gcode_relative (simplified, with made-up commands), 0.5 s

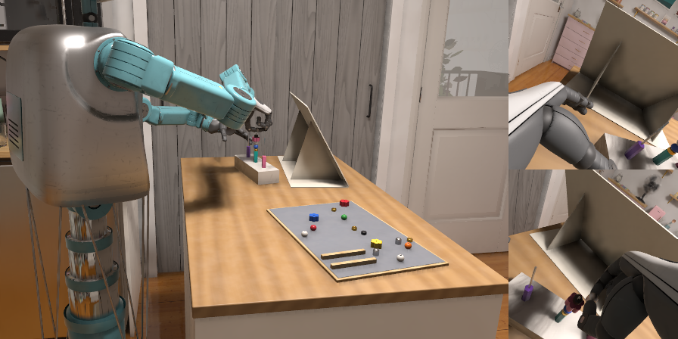R 593 12 153, 4 16 -99, 96 -28 0, 2, tips 18 34 106, 18 58 108, 7 45 63. L 635 193 94, -8 -92 -37, -99 4 12, 96, tips 15 12 123, 21 -106 124, 4 -106 125. Base. Camera -360 -1256 463, 57 77 -27, 81 -59 2

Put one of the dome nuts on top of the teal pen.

T1 G91 G1 X2.6 Y7.3 Z-2.0 A0.0 B0.0 C0.0 S0.0
